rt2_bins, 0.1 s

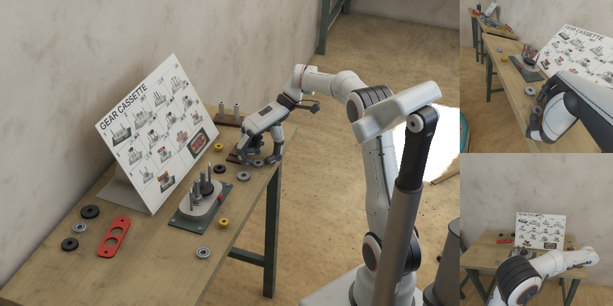R 579 19 9, -19 23 -95, 29 94 17, 20, tips 24 38 155, 24 96 156, 9 62 105, -14 57 94, -30 56 85. Base. Camera -624 947 1246, 65 -44 -62, -57 -82 -1

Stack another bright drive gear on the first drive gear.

0 128 128 126 128 128 128 218 128 128 128 128 128 128 128 128 128 128 128 128 128 128 128 128 128 128
